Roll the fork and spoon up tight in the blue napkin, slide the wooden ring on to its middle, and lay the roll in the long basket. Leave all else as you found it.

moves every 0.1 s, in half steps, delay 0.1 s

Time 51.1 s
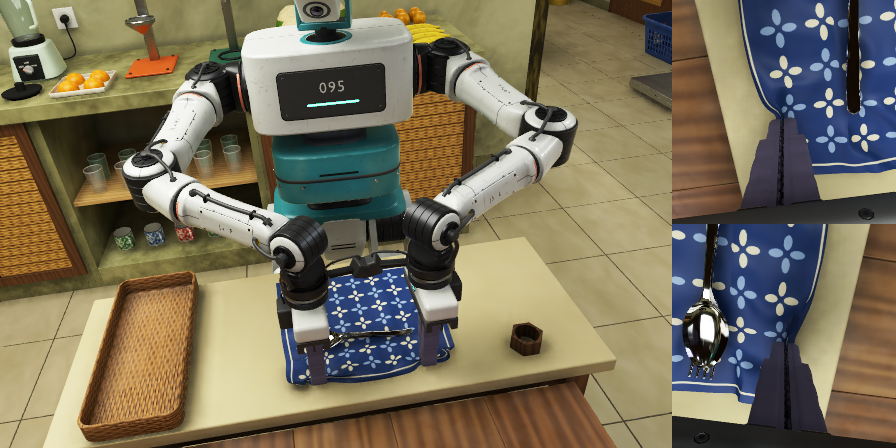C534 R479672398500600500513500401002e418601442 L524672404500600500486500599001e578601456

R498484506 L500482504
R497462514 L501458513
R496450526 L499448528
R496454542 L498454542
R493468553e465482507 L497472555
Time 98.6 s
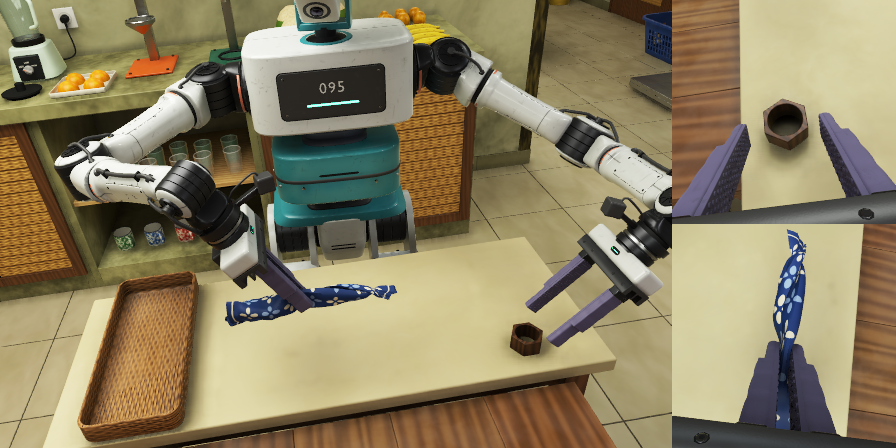C534 R476644412549587508517500401010e387600454 L568665410430571490486500599068e610624492

L481526499
L491512501
hold
hold
L500500500500500500493
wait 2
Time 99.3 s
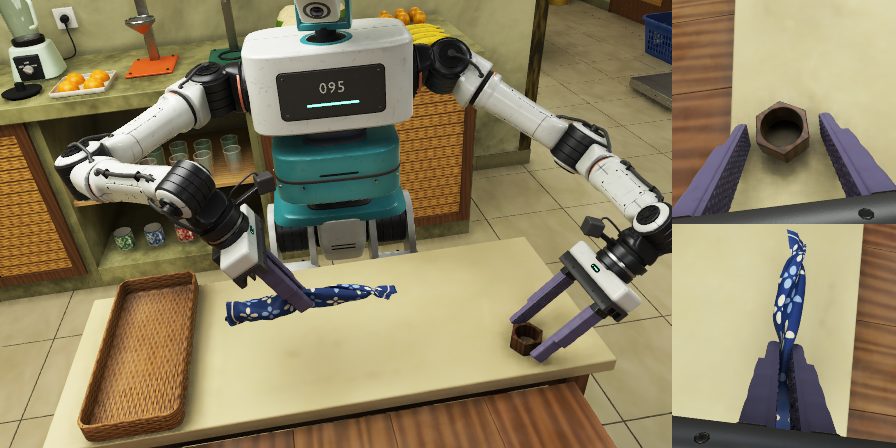C534 R476644412549587508517500401010e387600454 L564670410430571489485500599068e609626492

hold
L500500500500500500493
hold
L500500500500500500493
hold
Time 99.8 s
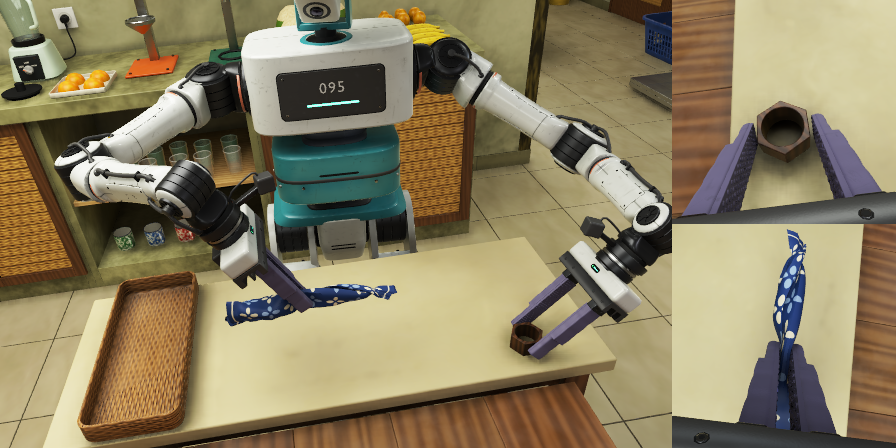C534 R476644412549587508517500401010e387600454 L564670410430571489484500599054e609626492

hold
hold
L500500500500500500493
L500500500500500500504
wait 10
L500488500
L497474501502496501500
L492460503516476504500
L484454507530454510500
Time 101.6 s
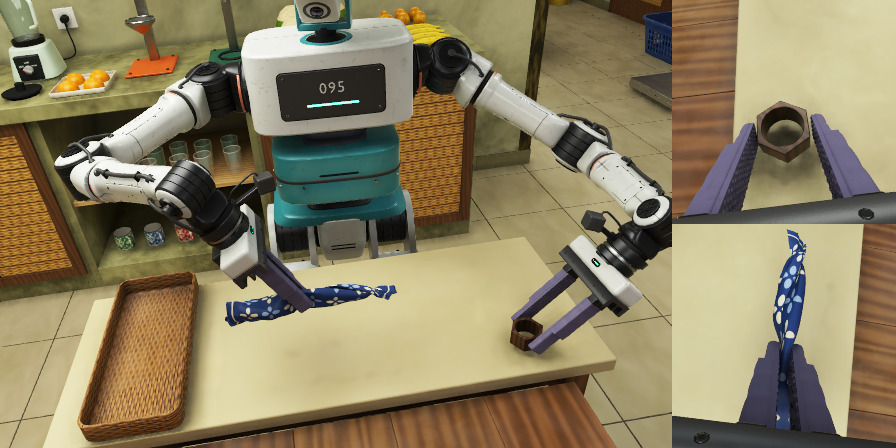C534 R476644412549587508517500401010e387600454 L564666410430571488481498598053e610625493

L474454511539440516500e528484542
L462454513546432521500e531480547
R500500500 L455462516551426527500
L448468518554424533500
L445476519556424538500
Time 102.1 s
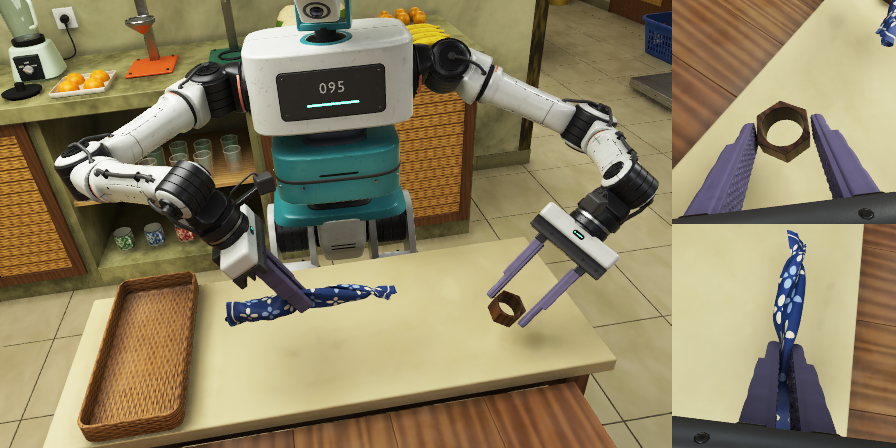C534 R476644412549586509517500401010e387600454 L553654414430565470431449552053e618620506

L442482520558424543500
L440488519556426549500
L441490517555430550500
L445492514552438551500
L447496513549444550500
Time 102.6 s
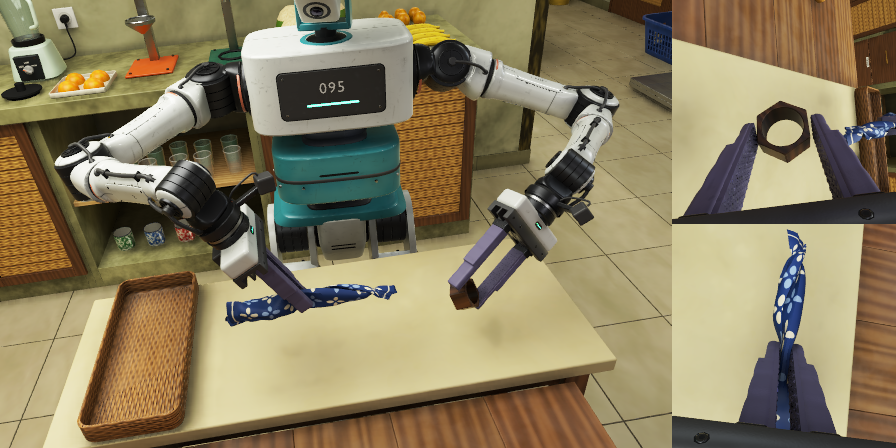C534 R476644412549587508517500401010e387600454 L536650418429553453455415472053e622616515

L448498511546448551500
L446498511544454550500
L449500508544458550500e487536501
L458500502542460551500e480552507
L470500499534468544500
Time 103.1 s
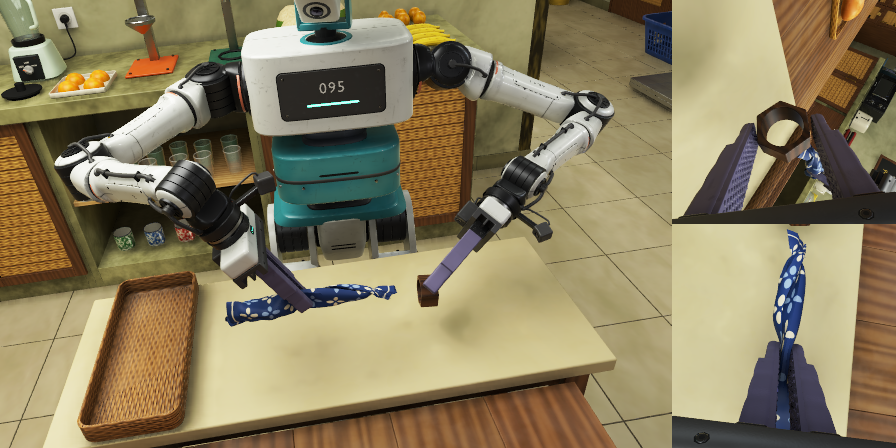C534 R476644412549587508517500401010e387600454 L523650421430541441517429431053e619623517

L486500498518482525500
hold
hold
hold
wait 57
L493498497500500506500
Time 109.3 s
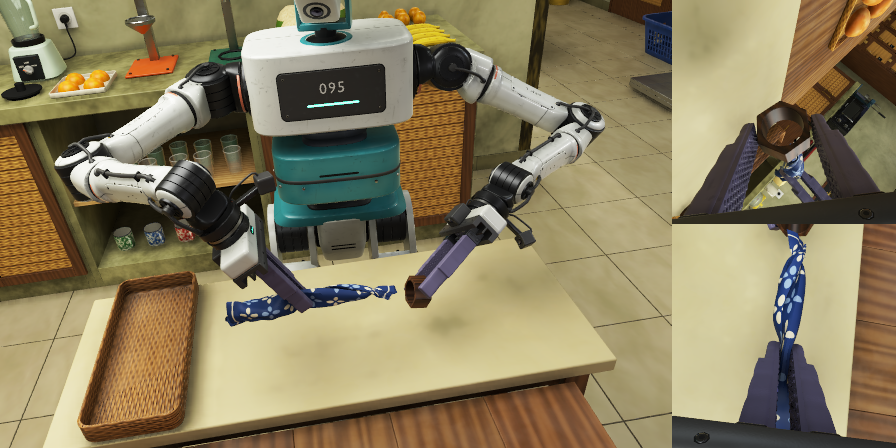C534 R476644412549587508517500401010e387600454 L521650420430538439529437428053e618627518

L486498497497498514500
L484498496496496516500
L485496494498496516500
L485494494
L486496497
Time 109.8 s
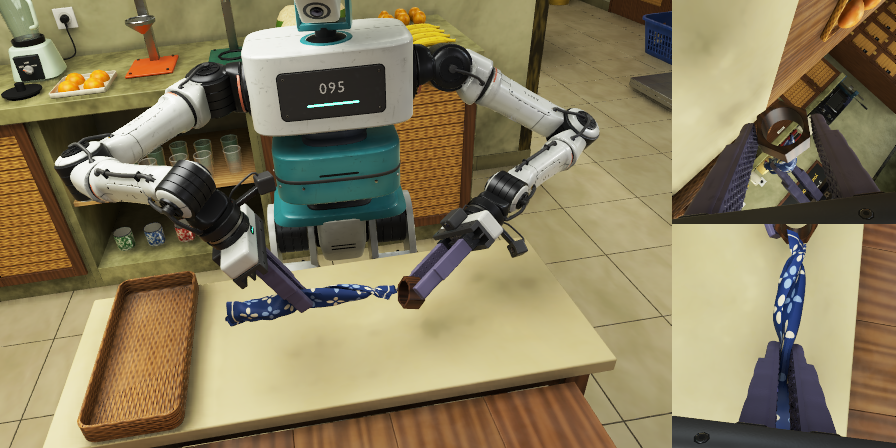C534 R476644412549587508517500401010e387600454 L517649419428528437538440430053e615632518

L486494498
L486494498
L486494497
L486496497
L486494497
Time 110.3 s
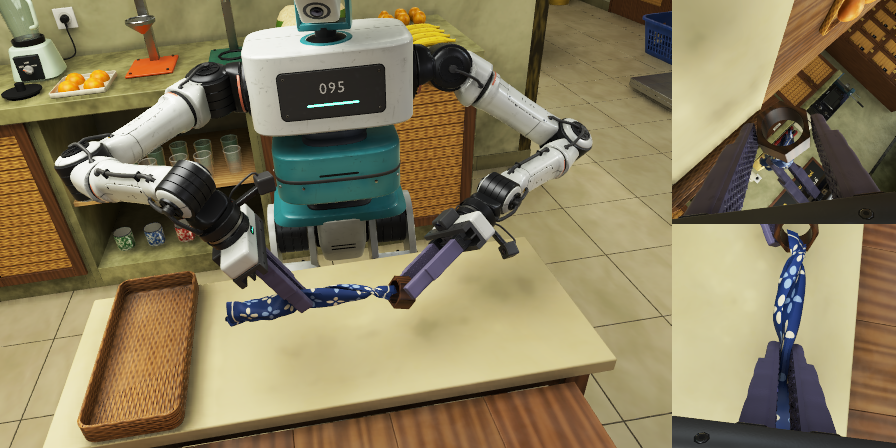C534 R476644412549587508517500401010e387600454 L513648418428528437538440430053e612636517

L488494497
L492496499
hold
hold
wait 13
L486496497504502500500
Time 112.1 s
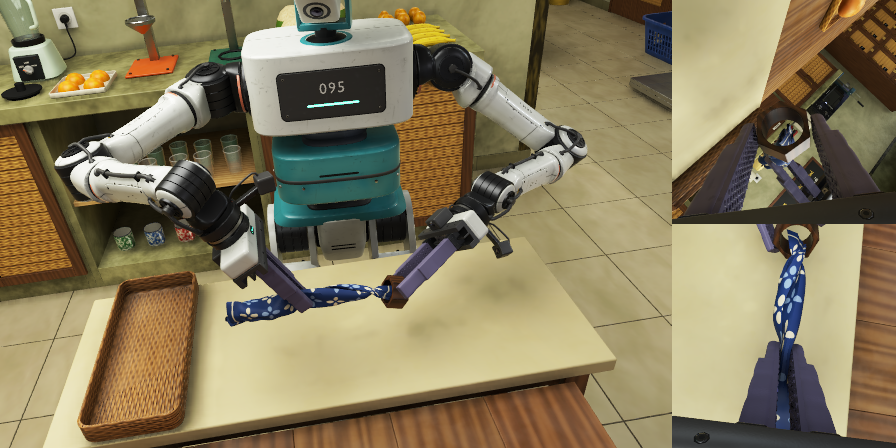C534 R476644412549587508517500401010e387600454 L511647418428528437538440430053e610638516

L474492496510506497500
L470492494514508493500
L472492495516510487500
L472492495517510479500
L471496497517508474500
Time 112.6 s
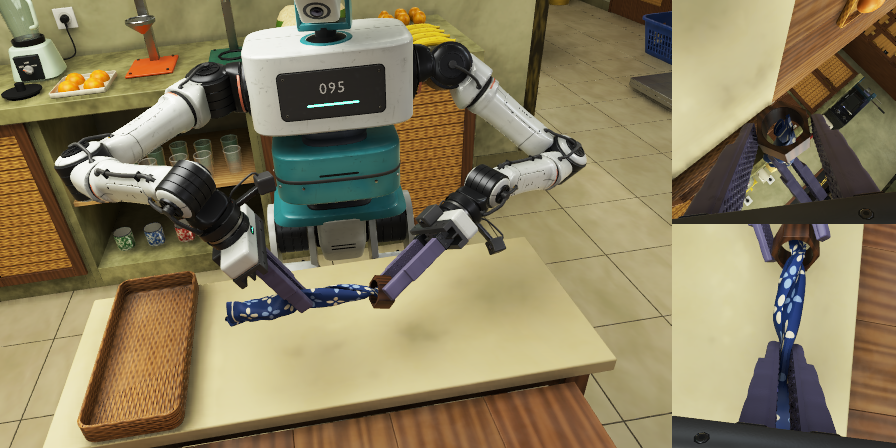C534 R476644412549587508517500401010e387600454 L504645416426540445529446421053e605639501

L472496495517506474500
L472496495515504478500
L471498497516502483500
L471500497515500489500
L471500497513500494500
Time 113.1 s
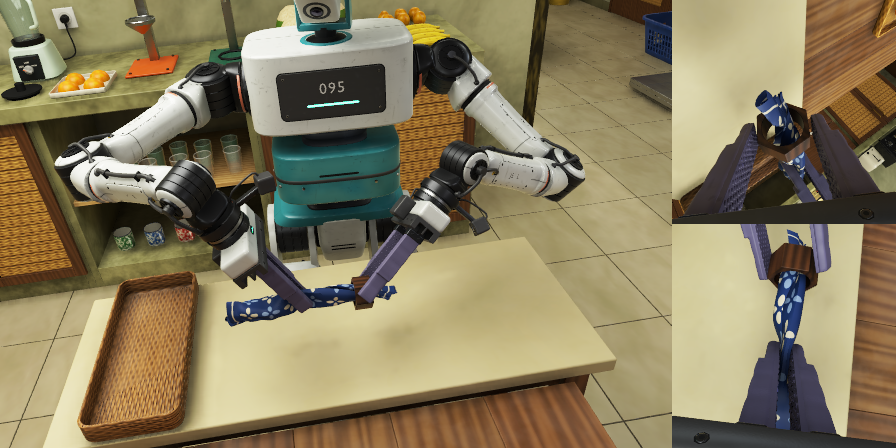C534 R476644412549587508517500401010e387600454 L496644415434562457515454412053e595636482

L471500497511498500500
L471500497512498503500
L472500495512498503500
L472502495512498503500
L472506495512498503500
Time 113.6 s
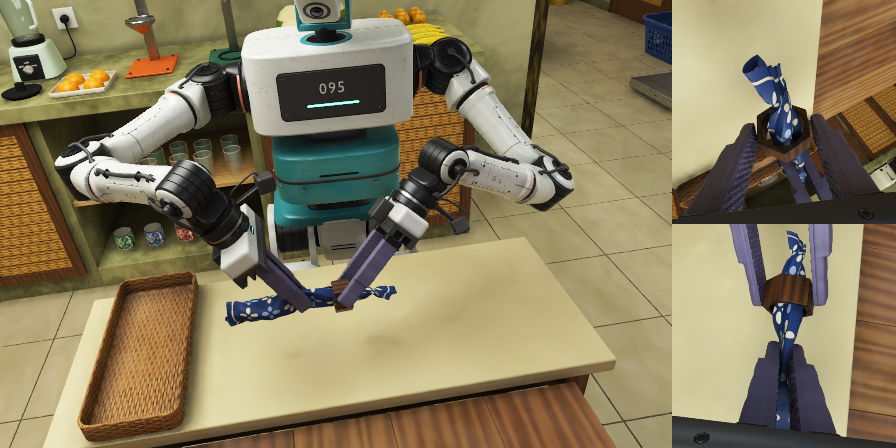C534 R476644412549587508517500401010e387600454 L488645414435567463516465408053e586635475

L470506494512500503500
L471506497512500503500
L483504500
hold
L500500500500500500500
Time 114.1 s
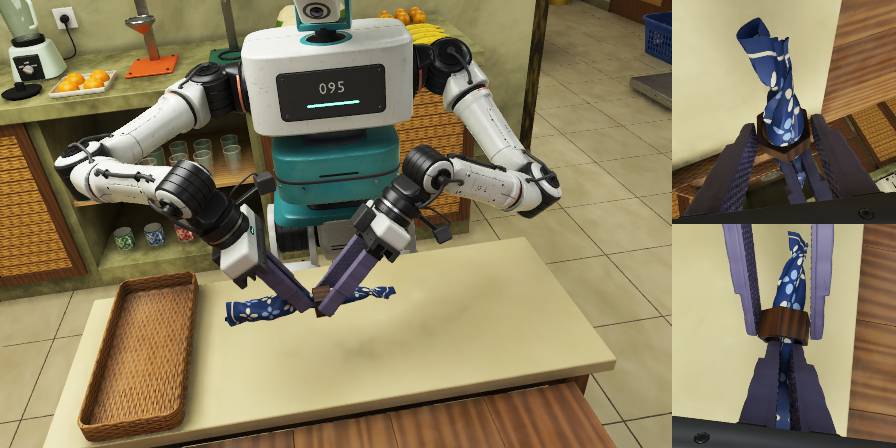C534 R476644412549587508517500401010e387600454 L482646413434568469518474405053e581635471

hold
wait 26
L500500500500500500521
hold
hold
hold
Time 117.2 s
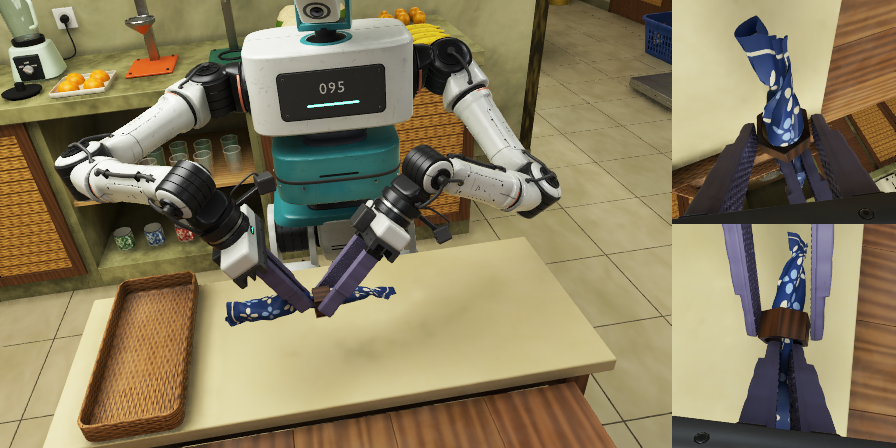C534 R476644412549587508517500401010e387600454 L482646413434568469518474405069e581635471

hold
hold
hold
L507492503
L519480508e517486500
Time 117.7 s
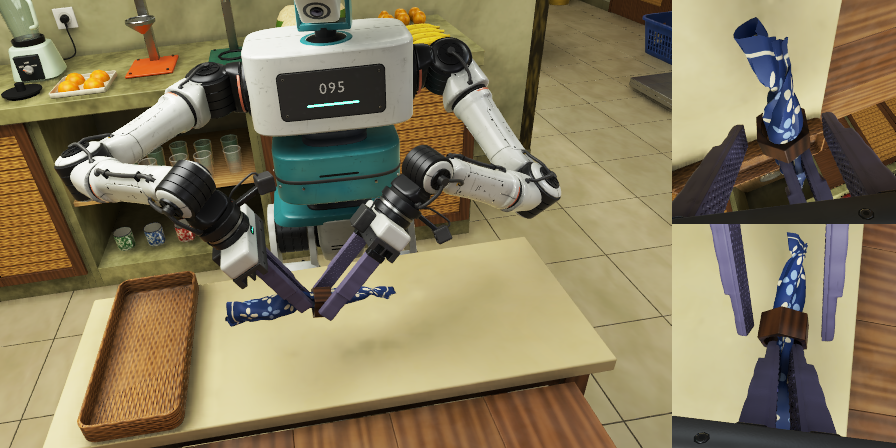C534 R476644412549587508517500401010e387600454 L482645413434568469518474405074e581635472

L528470511e525482502
L534464516
R490500498 L534466516
R476498497 L529470514
R457496495501510498500 L518480509
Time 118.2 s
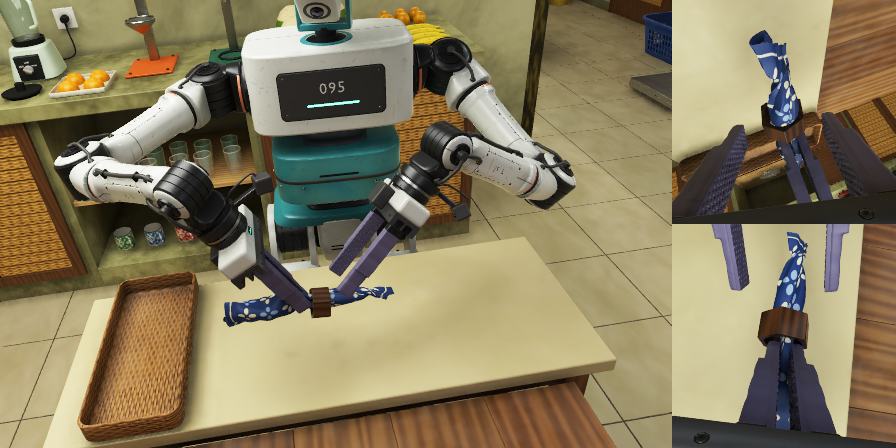C534 R475644411549587508517500401010e386600454 L490637417434568469518474405074e587632473

R439494497500522496500 L507492503
R427494499500534494500
R424496502501542492500
R423496503499548491500
R424496506499550493500
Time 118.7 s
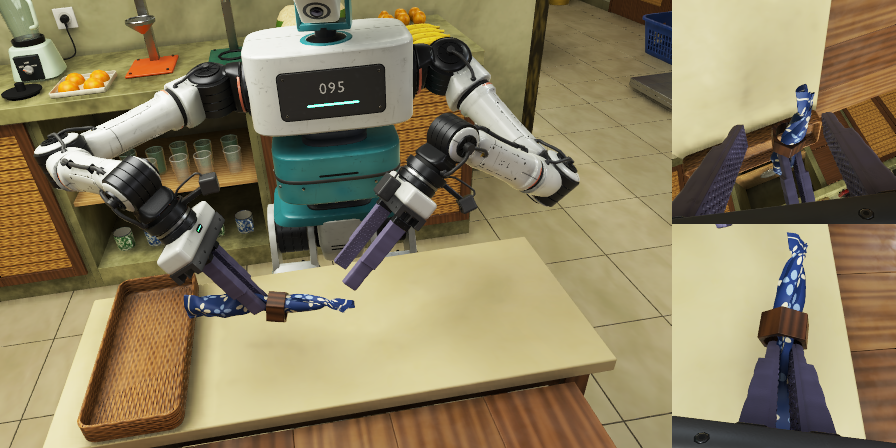C534 R454643411555583490482500402010e367601472 L492636417434568469518474405074e589630473

R425498509500552494500
R425500510500554496500
R424500512499556497500
R425500515500558500500
R426504517503556503500
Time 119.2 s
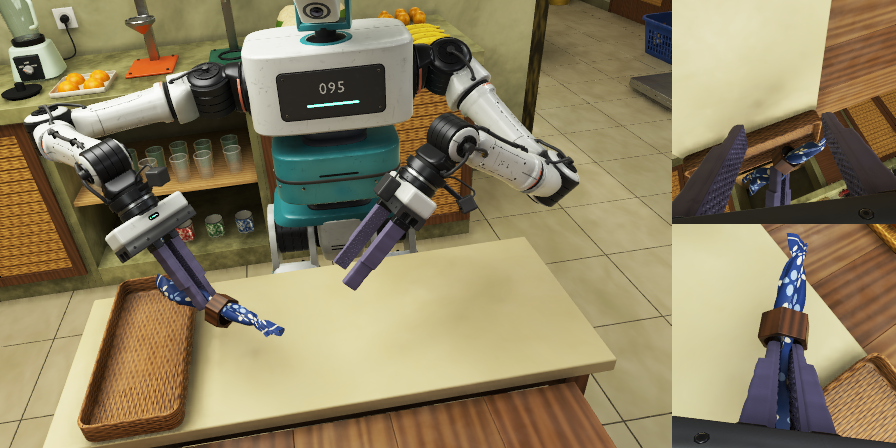C534 R433643414545581462435500424010e354595496 L492636417434568469517474405074e589631473

R426506517505556504500
R426508517506554502500
R427512520507552503500
R430520519509550504500
R434526519509548504500
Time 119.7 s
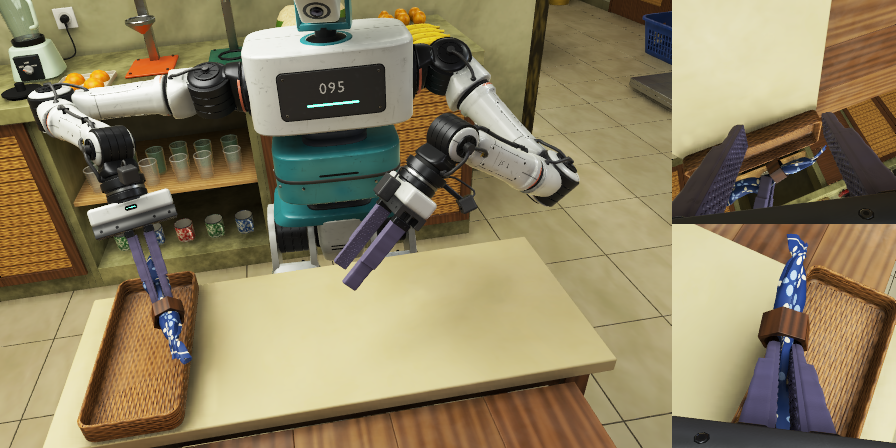C534 R413646419519584450406500466010e352591510 L492636417434568469518474405074e589631473

R450532516507538503500
R471536512506526500500
R485526505504514502500
hold
R500500500500500500500
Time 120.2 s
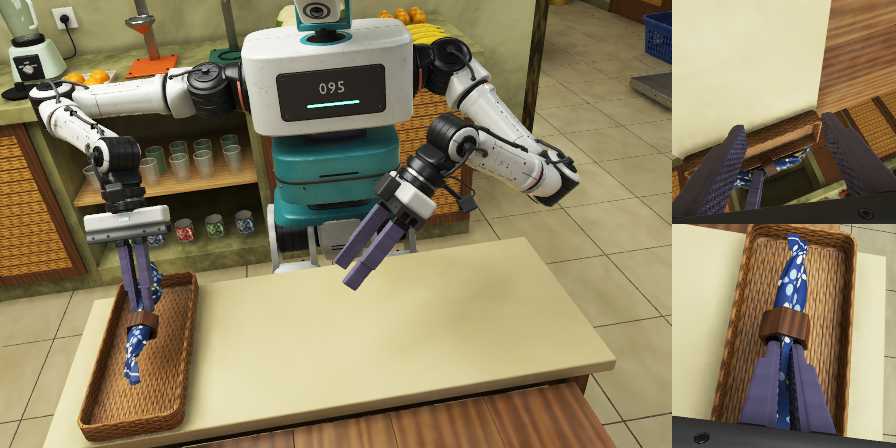C534 R405653421507587451401500487009e351591511 L492636417434568469518474405074e589630473

hold
hold
hold
R500528500
R500554500
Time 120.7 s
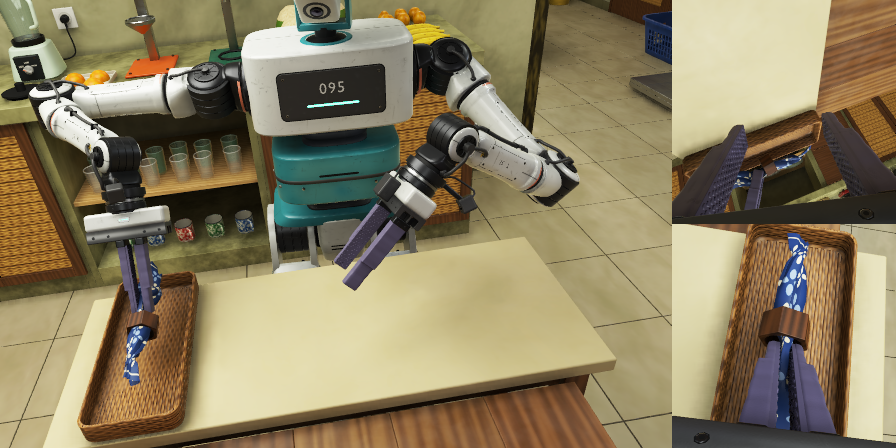C534 R405655421507587451401500486009e351591511 L492636417434568469518474405074e589630473

R502558501
R501550503
R499536502
R500524500500502500528
hold
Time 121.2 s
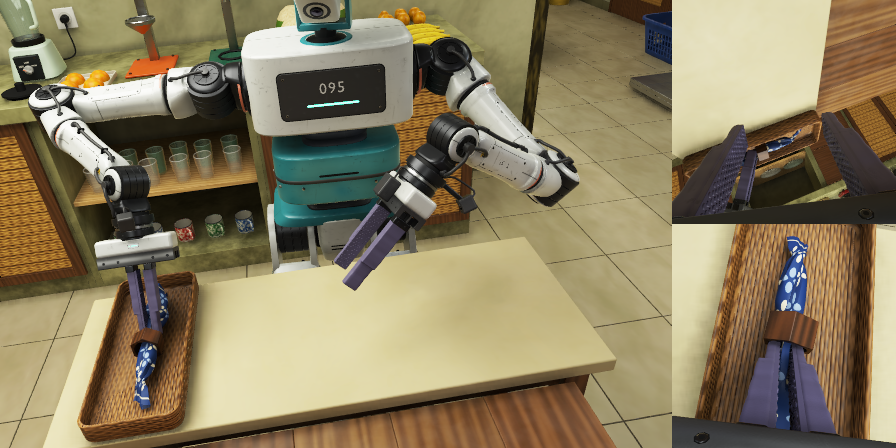C534 R405667421507587451401500487009e352592509 L492636417434568469518474405074e589630473

R500502500500500500500
R500500500
hold
hold
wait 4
R500480504
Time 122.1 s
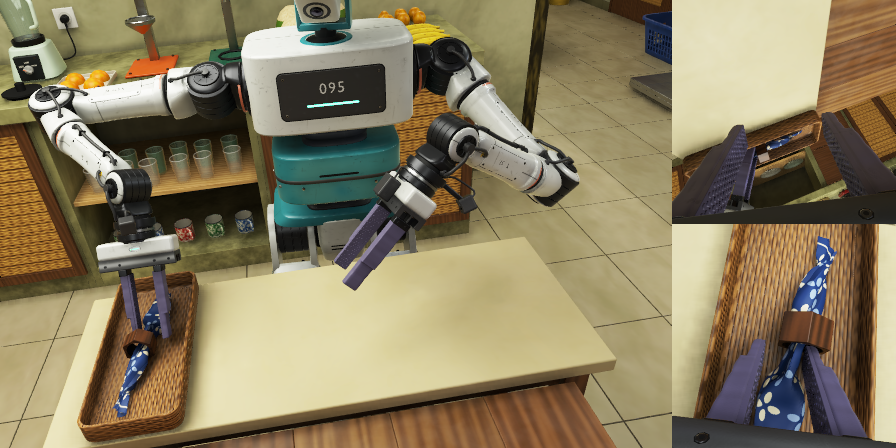C534 R405668421506587451401500487037e352593509 L492636417434568469518474405074e589631473

R500458506
R499434508
R499414508500500500536
R498404506
R499406502
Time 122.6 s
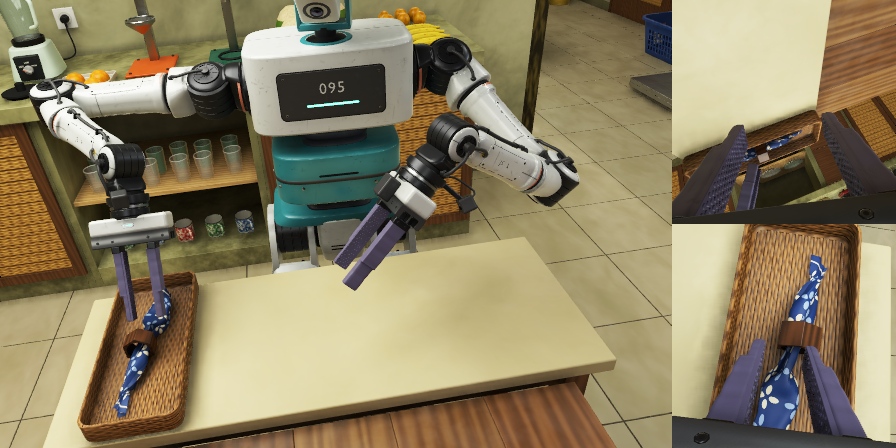C534 R405651423506587450401500487037e351589513 L492636417434568469518474405074e589631473

R500418500
R500434500
R500462500
R501488498
hold
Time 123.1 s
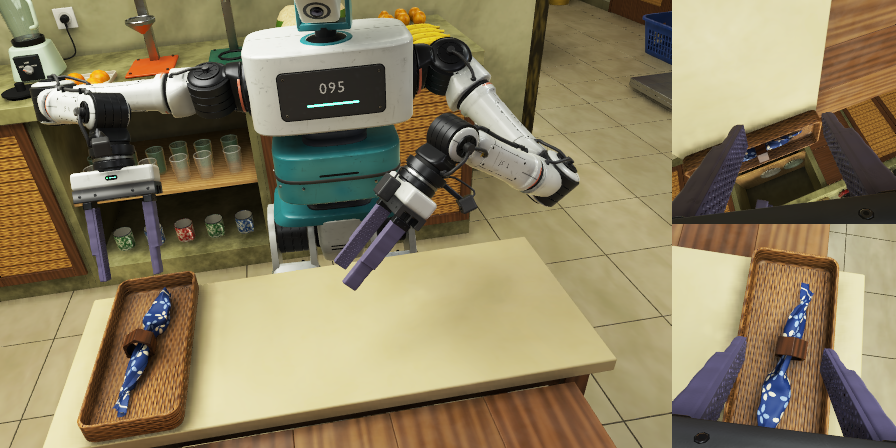C534 R405634423507587451401500487073e351589512 L492636417434568469518474405074e589631473

hold
hold
hold
hold
hold
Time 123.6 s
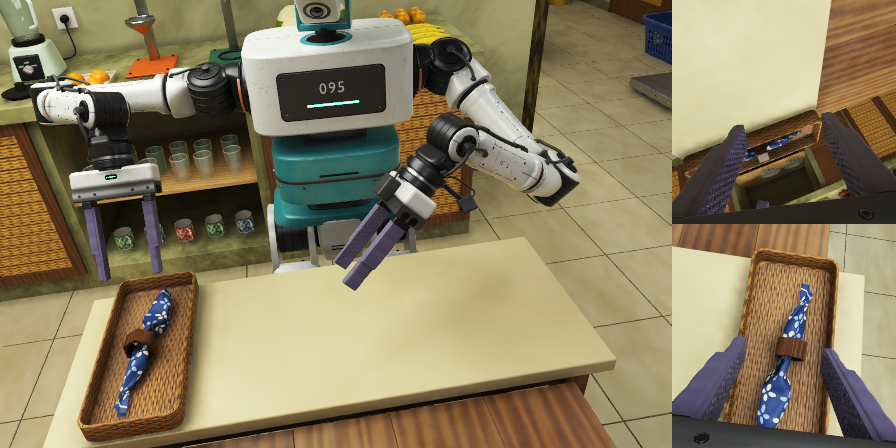C534 R405634423507587450401500487073e351589512 L492636417434568469518474405074e589630473

hold
hold
hold
hold
hold
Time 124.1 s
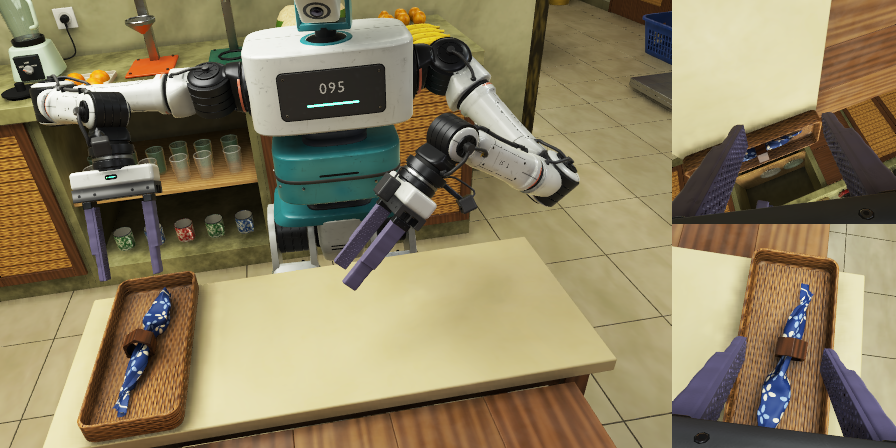C534 R405634423507587450401500487073e351589512 L492636417434568469518474405074e589630473

done
